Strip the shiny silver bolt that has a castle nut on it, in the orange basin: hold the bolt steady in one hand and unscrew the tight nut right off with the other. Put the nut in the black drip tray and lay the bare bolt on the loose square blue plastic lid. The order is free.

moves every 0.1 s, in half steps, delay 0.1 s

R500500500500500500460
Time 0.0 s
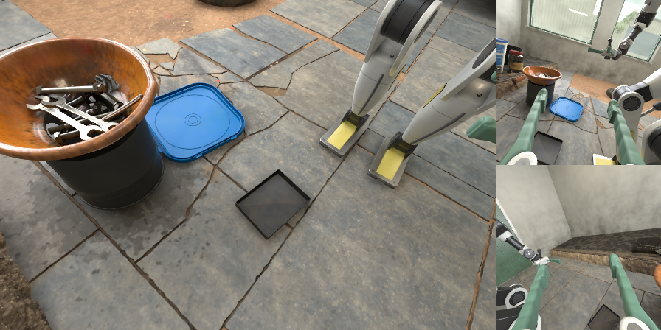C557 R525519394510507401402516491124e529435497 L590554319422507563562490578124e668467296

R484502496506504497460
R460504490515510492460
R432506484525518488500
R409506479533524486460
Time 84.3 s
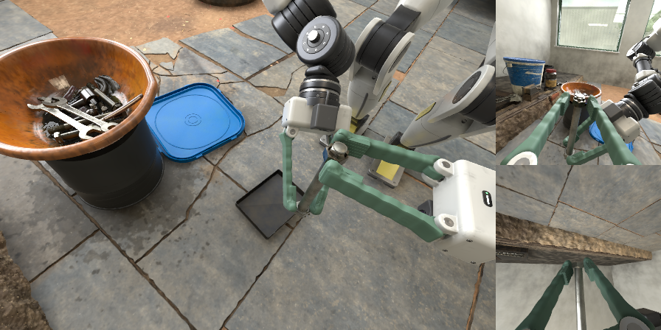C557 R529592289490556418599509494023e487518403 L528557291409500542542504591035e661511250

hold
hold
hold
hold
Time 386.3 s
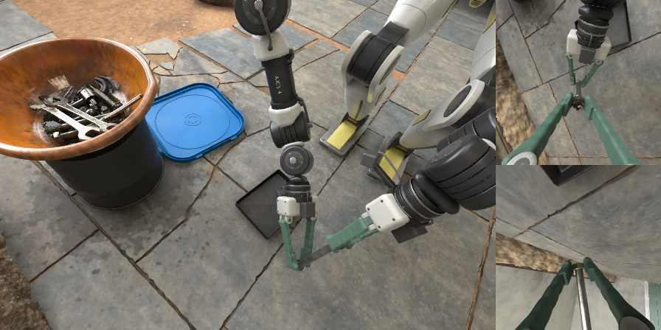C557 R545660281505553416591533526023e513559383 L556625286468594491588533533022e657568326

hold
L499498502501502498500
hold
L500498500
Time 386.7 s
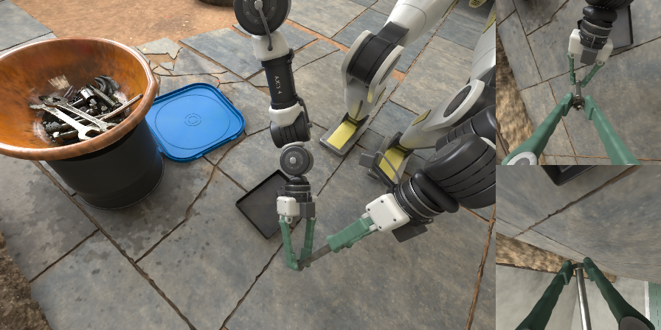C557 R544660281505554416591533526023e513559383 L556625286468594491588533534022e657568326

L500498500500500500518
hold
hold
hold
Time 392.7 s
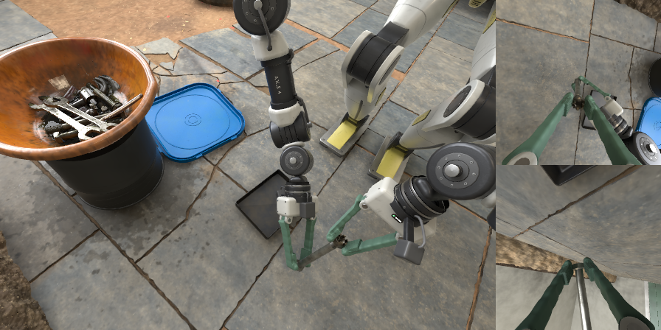C557 R544660281505554416591533526023e513559383 L556624286468594492416476548022e654557272

L499500502535392510500
L500500500534392509500
L502498501535392507500
L502498501536392508500
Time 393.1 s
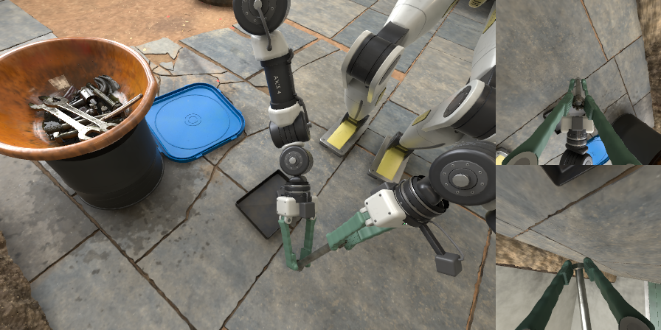C557 R544660281506554416591532527023e513559383 L556624285468594491411467467022e658565290

L499500502535392510500
L500500500535394510500
L500498500536394508500
L499498502536392508500
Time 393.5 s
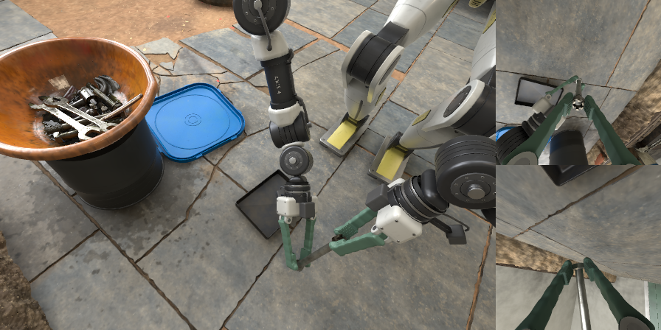C557 R544661281505554416591533527023e513559383 L556624285468594492466480408022e661568306

L499498502535392510500
L499498502535394510500
L499498502535394510500
L499498502535394510500
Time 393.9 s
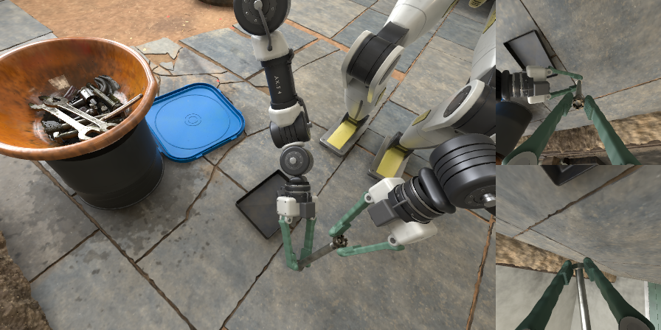C557 R544660281505554416591533526023e513559383 L556624285468595492543507410022e662569315

L499498502535392510500
L499498502536392508500
L497498501536394508500
L499498502534398509500
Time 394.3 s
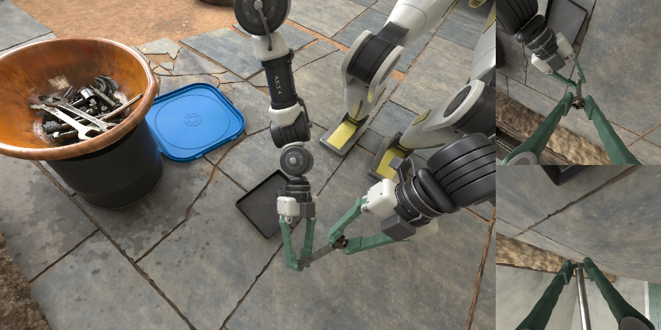C557 R545660281505554416591533526023e513559383 L556624285468595492592528472022e660569322

L499498502528408506500
L499498502522432505500
L498498499511466501500
L500500500
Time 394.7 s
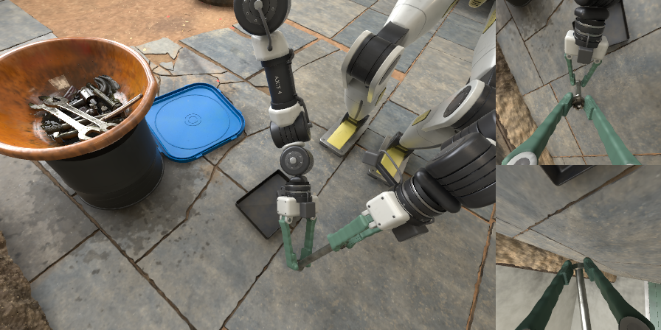C557 R545660281505553416591533526023e513559383 L556624286468594492589533533022e658568325

hold
hold
hold
L500498500
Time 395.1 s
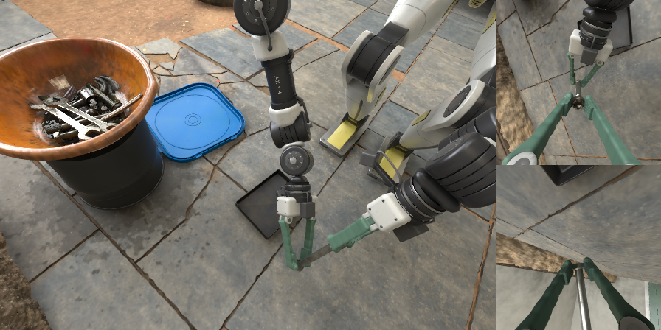C557 R544661281505553416591533526023e513559383 L556624286468594491588533534022e658568324

hold
hold
hold
hold
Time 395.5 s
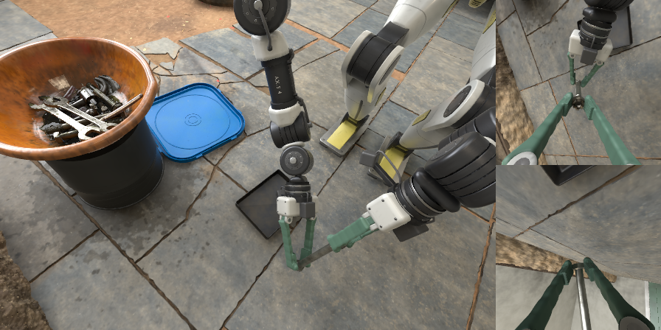C557 R544660281505554416591533526023e513559383 L556624286469595491588533534022e658568324

hold
hold
hold
hold
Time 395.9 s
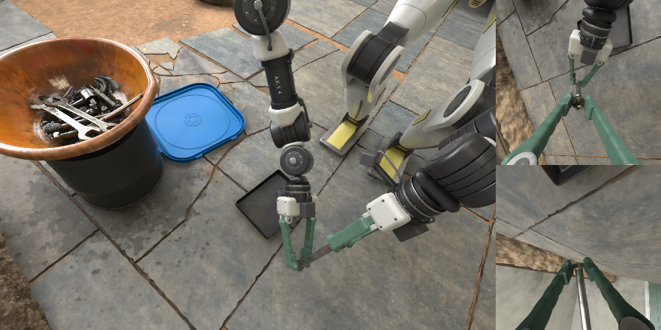C557 R544660281505553416591533526023e513559383 L556624286469595491588533533022e658568324

hold
hold
hold
hold
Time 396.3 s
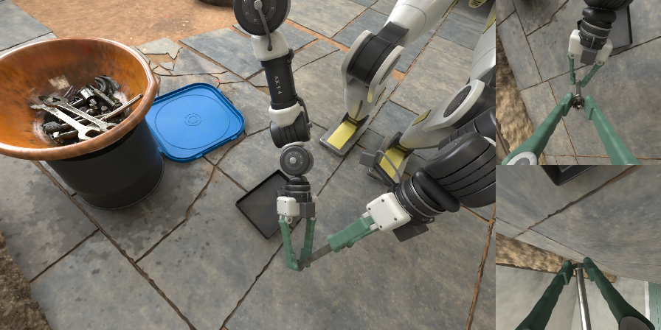C557 R544660281505554416591533526023e513559383 L556624286469595491588533533022e658568324

hold
hold
hold
hold
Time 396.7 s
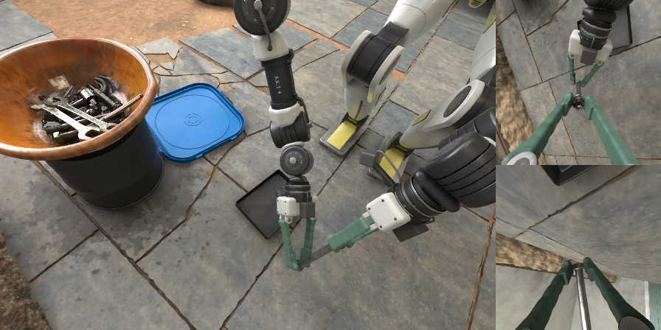C557 R544660281505554416591533526023e513559383 L556624286469595491588532533022e658568324

hold
hold
hold
hold
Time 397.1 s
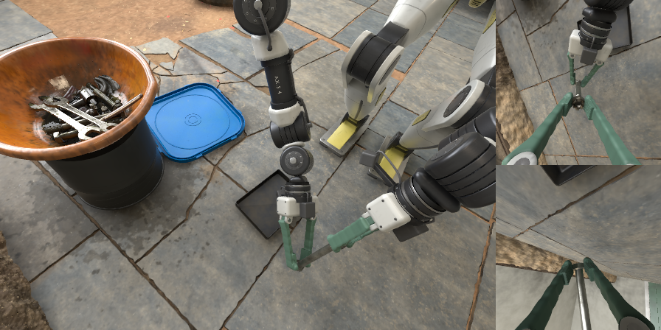C557 R544660281505554416591533526023e513559383 L556624286469595491588532533022e658568324

hold
hold
hold
hold
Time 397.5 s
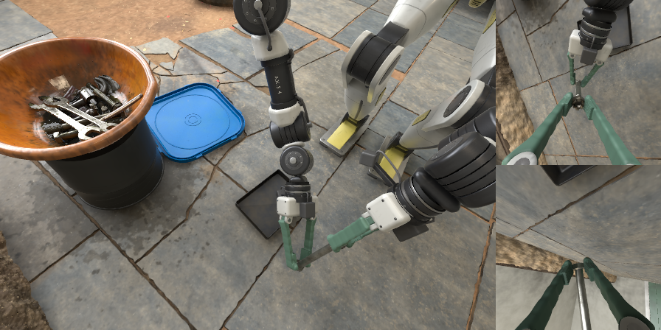C557 R544660281505554416591533526023e513559383 L556624286469595491588532533022e658568324

hold
hold
hold
hold
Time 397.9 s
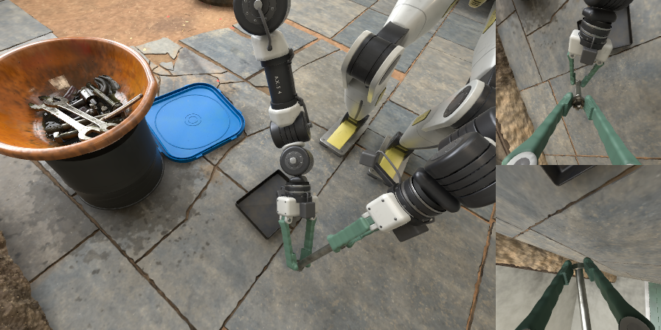C557 R544660281505554416591533526023e513559383 L556624286469595491588532533022e658568324

hold
hold
hold
hold
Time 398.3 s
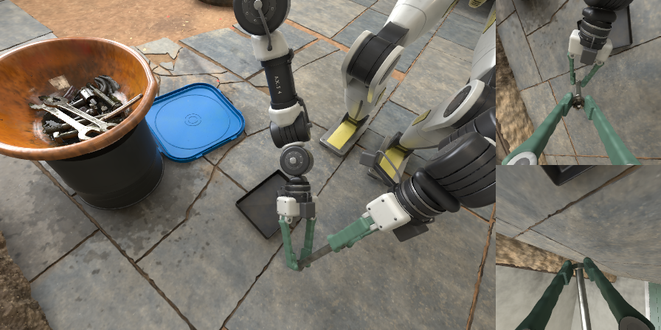C557 R544660281505554416591533526023e513559383 L556624286469595491588532533022e658568324

hold
hold
hold
hold
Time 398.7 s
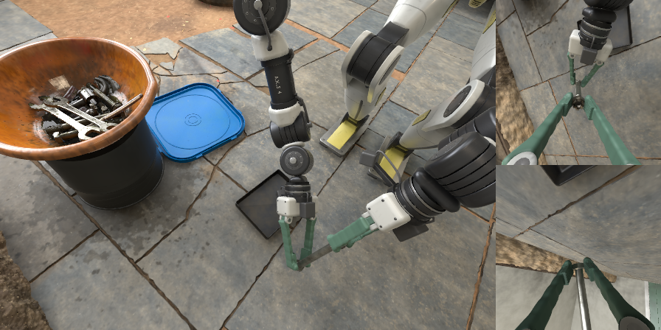C557 R544660281505554416591533526023e513559383 L556624286469595491589532533022e658568324

hold
hold
hold
hold
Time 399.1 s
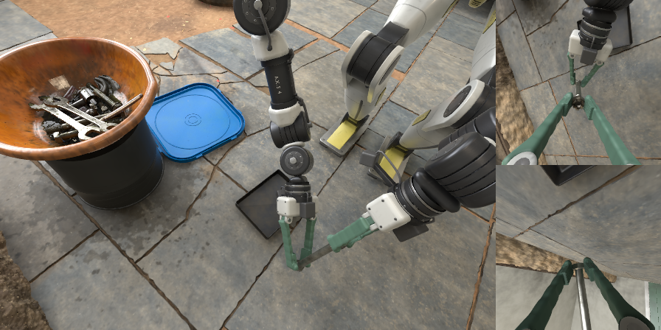C557 R544660281505554416591533526023e513559383 L556624286469595491588532533022e658568324

hold
hold
hold
hold
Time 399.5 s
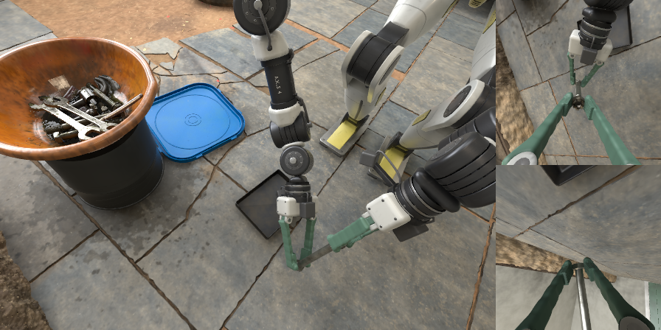C557 R544660281505554416591533526023e513559383 L556624286469595491589532533022e658568324

hold
hold
hold
hold
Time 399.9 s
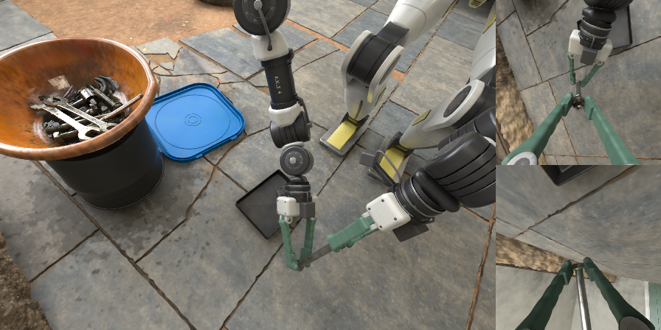C557 R544660281505554416591533526023e513559383 L556624286469595491589532533022e658568324

hold
hold
hold
L500500500500500500518
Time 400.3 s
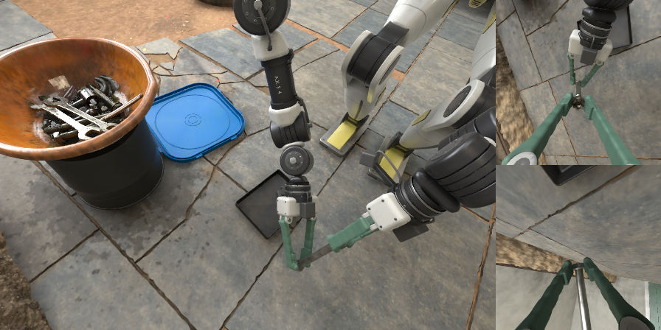C557 R544660281505554416591533526023e513559383 L556624286469595491589532533022e658568324

hold
hold
hold
L500500500498508499500
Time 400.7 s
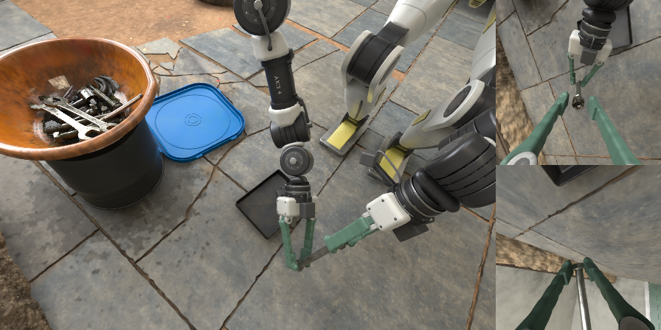C557 R544661281505554416591533526023e513559383 L556624286469595491588533533040e658568324

L500500500488536496500
L500500500479566493500
L500500500471590491500
L502498501466602491500
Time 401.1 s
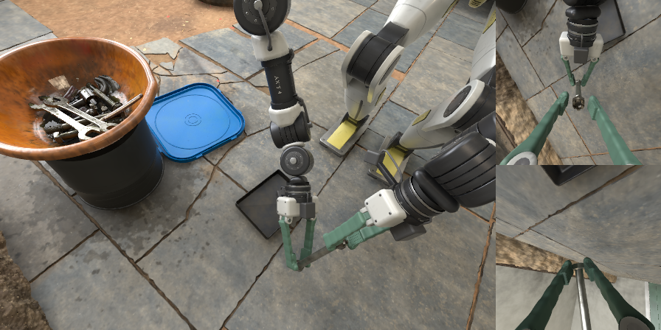C557 R544661281505554416591533526023e513559383 L556624286469595491595531499040e660569320

L502498501466606491500
L500500500466608491500
L498500499466608491500
L500500500466606491500
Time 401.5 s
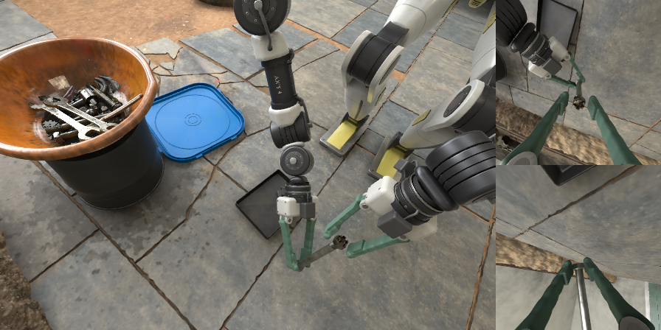C557 R544661281505554416591533526023e513559383 L556624286469595491565514425040e662569315

L499500502466606491500e495498468
L500500500466608491500
L500500500466608491500
L499500502465606490500
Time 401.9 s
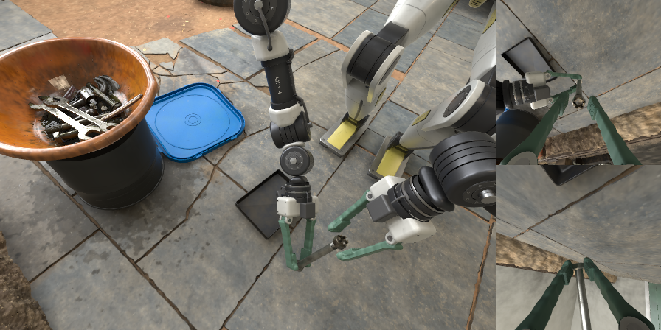C557 R544661281505554416591533526023e513559383 L556624286468594491492488401040e661568307

L500502500465606488500
L500500500467606489500
L499500502467606489500
L500500500465606490500
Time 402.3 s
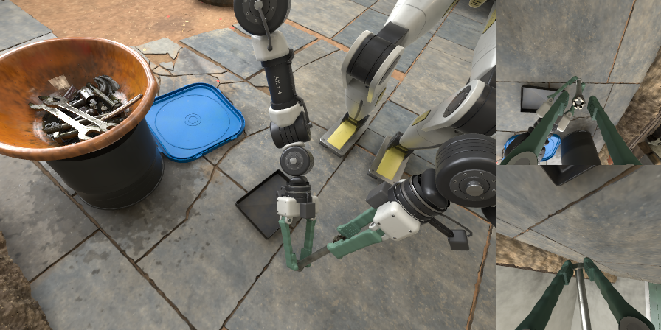C557 R544661281505554416591533526023e513559383 L556624286468594491424469442040e658566293

L498502499466608491500
L500502500467608489500
L500500500467606489500
L500500500467606489500
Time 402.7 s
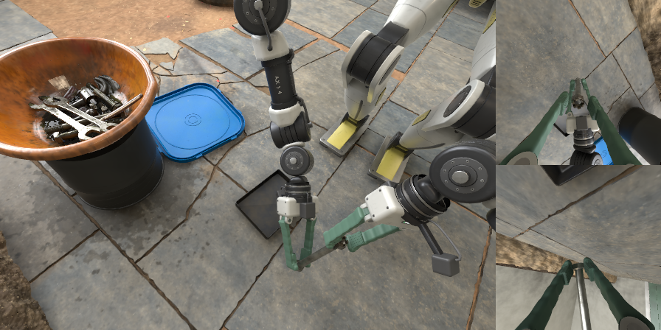C557 R544661281505554416591533526023e513559383 L556624286468594491407471522040e655559274

L500500500466606491500
L499500502466606491500
L500500500465606490500
L500500500467604489500
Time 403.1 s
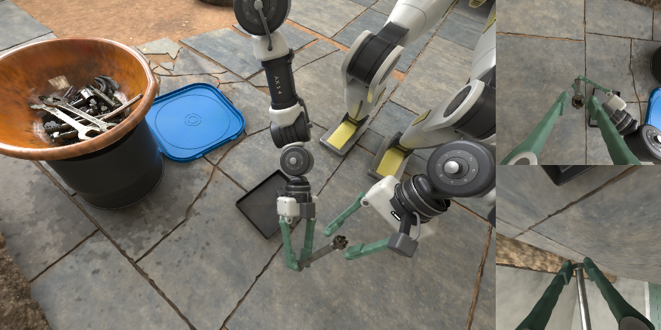C557 R544661281505554416591533526023e513559383 L556624286468594491451492587040e649549259

L500500500469596490500
L500500500474578493500
L500500500487546495500
hold
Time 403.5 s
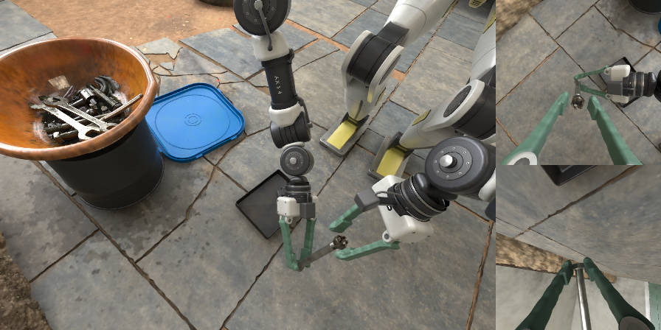C557 R544661281505554416591533526023e513559383 L556624286468594491512514598040e645542252

hold
L499498502
hold
hold
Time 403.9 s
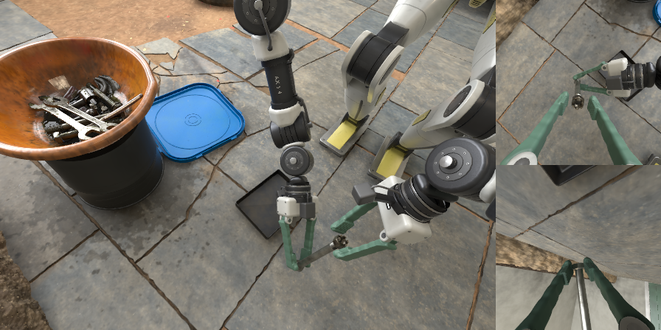C557 R544661281505554416591533526023e513559383 L556624286469595492515513598040e644542252

hold
hold
hold
L500500500500500500460
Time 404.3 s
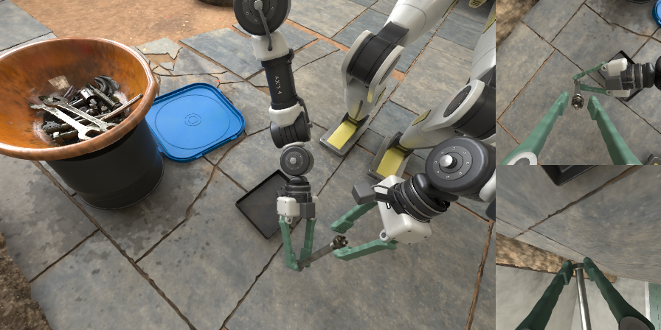C557 R544661281505554416591533526023e513559383 L556624286469595492514513598040e644542252

hold
hold
hold
hold
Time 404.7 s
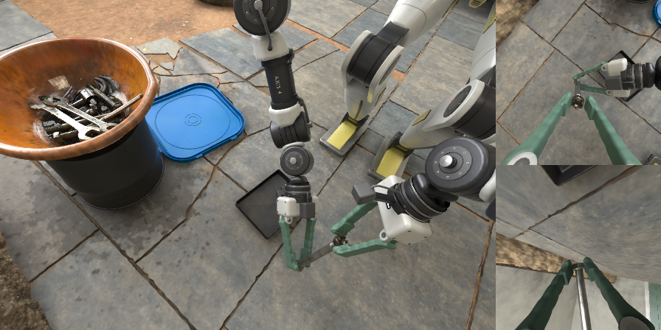C557 R544661281505554416591533526023e513559383 L556624286469595492515513598023e644542252

hold
hold
hold
L500500500500498500500
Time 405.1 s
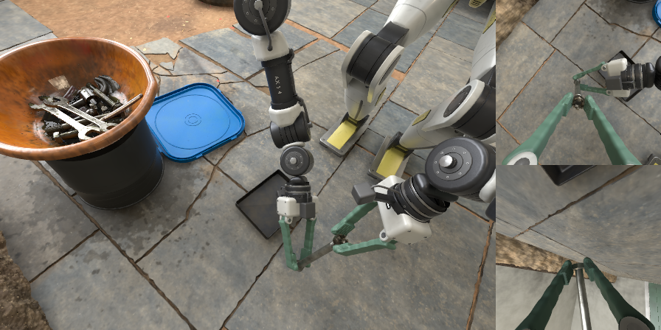C557 R544661281505554416591533526023e513559383 L556624286469595492515513598022e644542252

L500500500508474502500
L500500500520440506500
L500500500528414508500
L500500500532400508500
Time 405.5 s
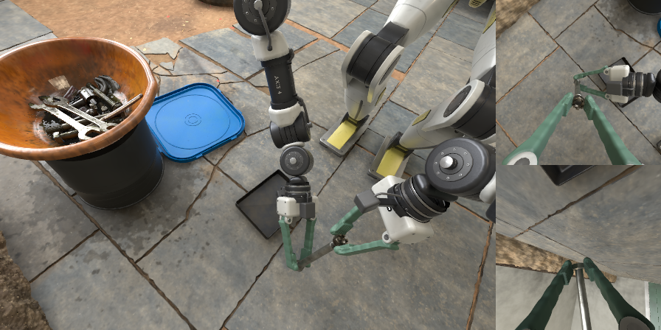C557 R544661281505554416591533526023e513559383 L556624286469595492485504599022e648547257

L500500500534394509500
L502500501535392510500
L502500501535394510500
L500500500535394510500
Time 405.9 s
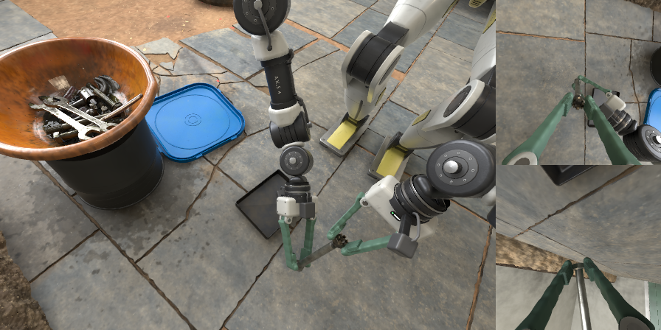C557 R544660281505554416591533526023e513559383 L556624286468594491427482566022e652554265

L500500500536392508500
L500500500536392508500e514542596
L499500502535394507500
L501500503534394509500
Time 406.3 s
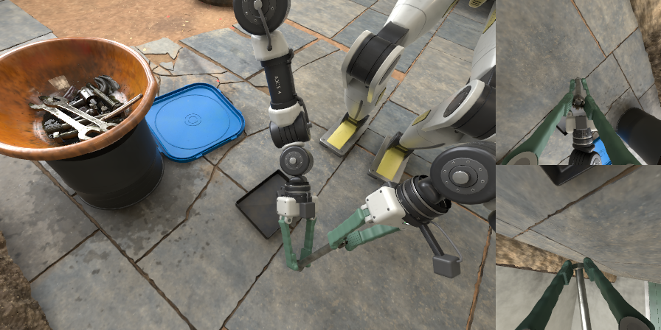C557 R544661281505554416591532527023e513559383 L556624286468595492408467479022e657564288

L500500500534392509500
L500500500536392508500
L499500502536392508500
L499500502535394510500
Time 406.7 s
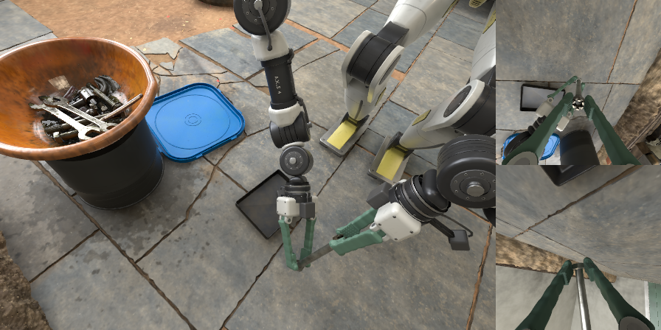C557 R544661281505554416591533527023e513559383 L556624285469595492455478413022e660568304

L499500502535394510500
L499500502535394510500
L499500502535392510500
L499498502535392510500
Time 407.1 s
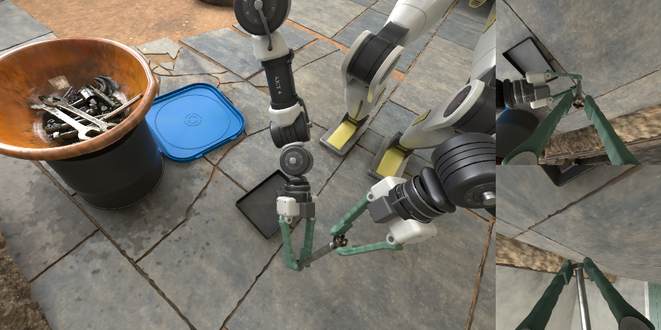C557 R544661281505554416591533526023e513559383 L556624286468595492532502405022e662569314

L499498502535394510500
L497500501536394508500
L497498501536394508500
L499496502534394509500
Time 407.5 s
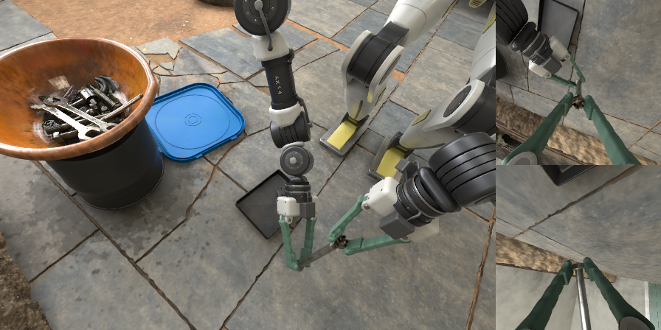C557 R544661281505554416591533526023e513559383 L556624285469595492588526460022e660569321

L501496503532402508500
L501496503528414506500
L499496502519446503500
L500496500506480501500
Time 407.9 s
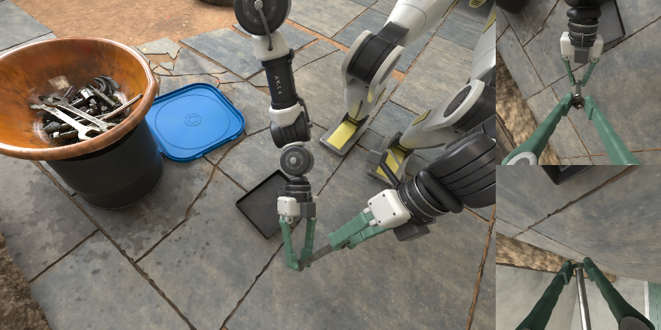C557 R545660281505553416591533526023e513559383 L557623286468595492590533530022e658568324

hold
hold
hold
hold
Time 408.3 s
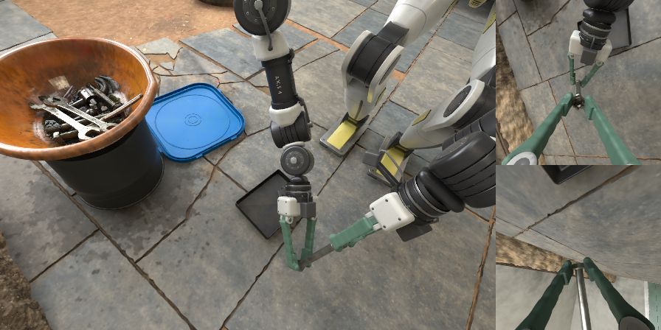C557 R545660281505553416591533526023e513559383 L557623286468594492588533534022e658568325

hold
hold
hold
hold
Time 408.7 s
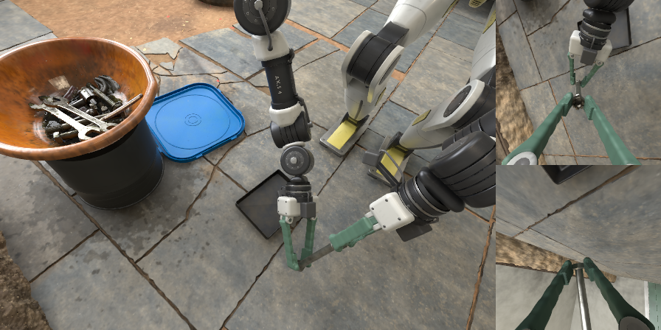C557 R545660281505553416591533526023e513559383 L557623286468594492588533534022e658568325

hold
hold
hold
hold
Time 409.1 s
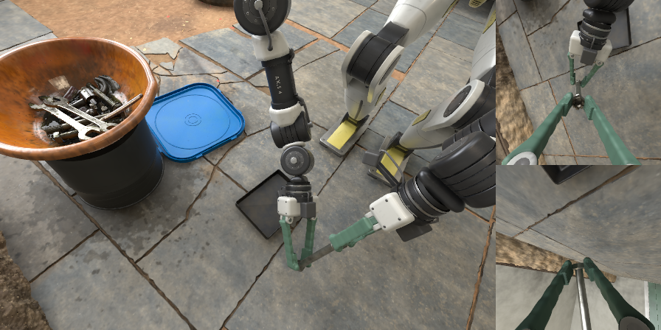C557 R545660281505553416591533526023e513559383 L557623286468594492588533534022e658568325

hold
hold
hold
hold
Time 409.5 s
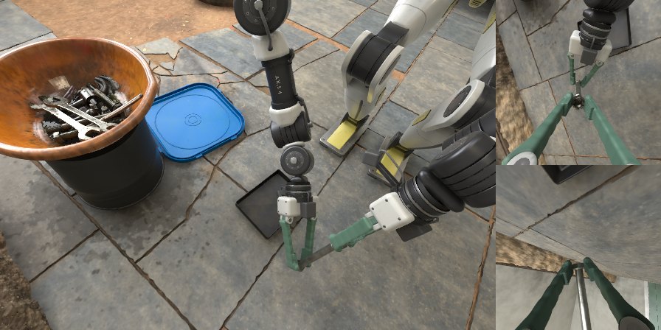C557 R545660281505553416591533526023e513559383 L557623286468594492588533534022e658568325

hold
hold
hold
hold
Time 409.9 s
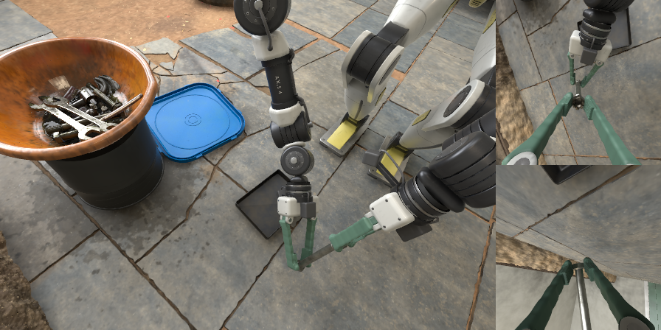C557 R545660281505553416591533526023e513559383 L557623286468594492588533534022e658568325

hold
hold
hold
hold
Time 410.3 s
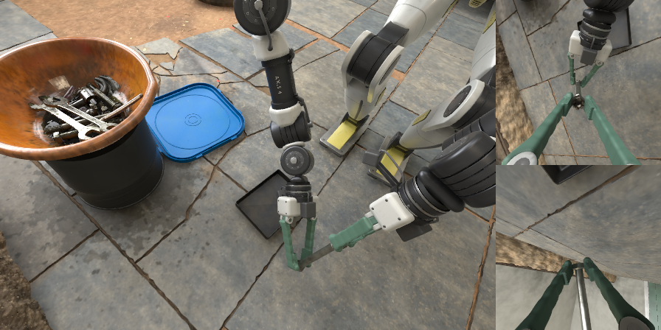C557 R545660281505553416591533526023e513559383 L557623286468594492588533534022e658568325

hold
hold
hold
hold
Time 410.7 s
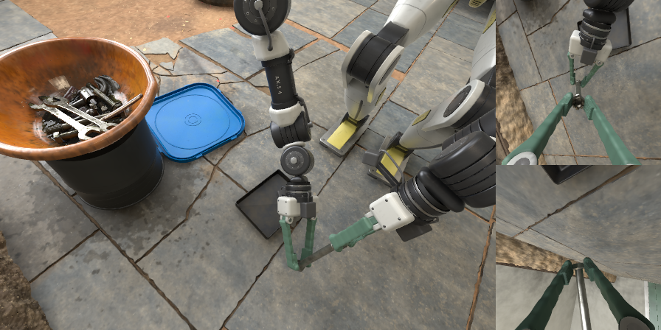C557 R545660281505553416591533526023e513559383 L557623286468594492588533534022e658568325

hold
hold
hold
L497496501
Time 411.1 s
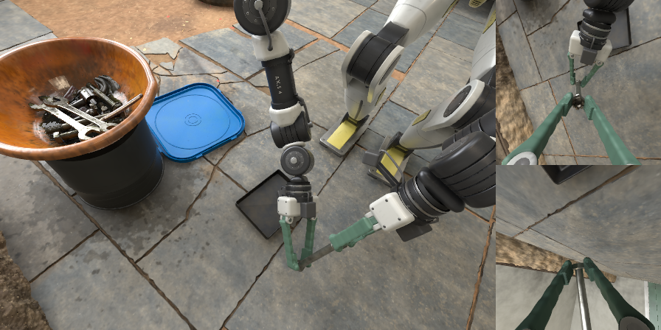C557 R545660281505553416591533526023e513559383 L557623286468594492588533534022e658568325

hold
hold
hold
hold
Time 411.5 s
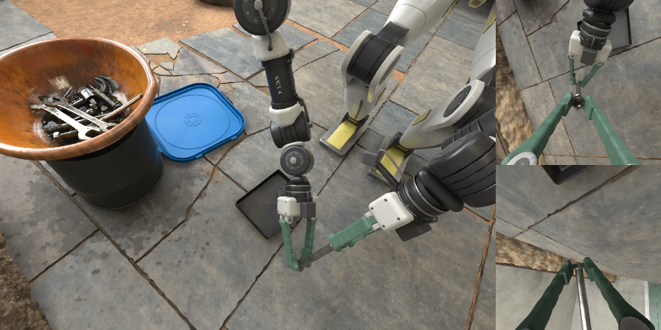C557 R545660281505553416591533526023e513559383 L557623286468595492588532534022e658568324

hold
hold
hold
hold
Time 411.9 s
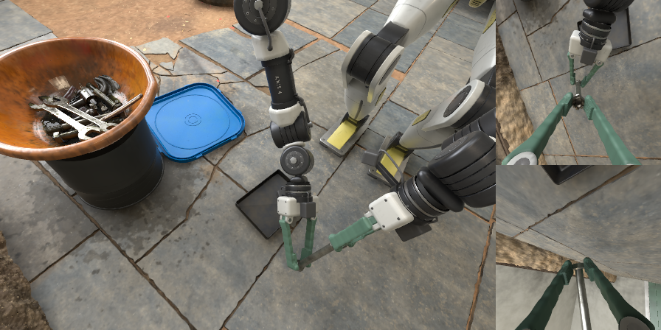C557 R545660281505553416591533526023e513559383 L557623286468595492588532534022e658568324

hold
hold
hold
hold
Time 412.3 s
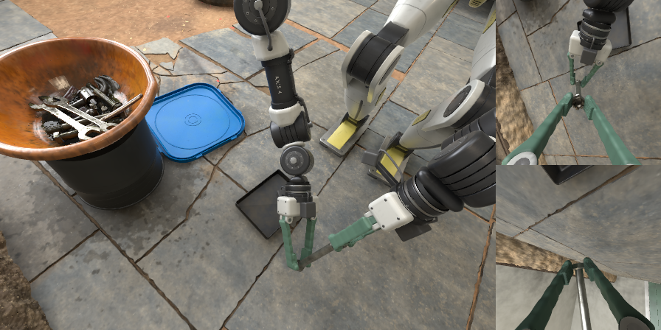C557 R545660281505553416591533526023e513559383 L556623286469595492588532534022e658568324

L500496500500500500500
hold
hold
hold
